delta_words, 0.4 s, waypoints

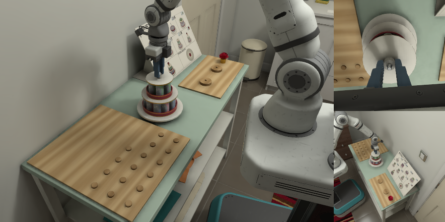R -29 508 888, 0 100 0, 49 0 87, 21. Base. Camera 1447, 0 62 79, 100 0 0

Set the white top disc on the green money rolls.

R right 0 tipaway 0 open 43 B500500500
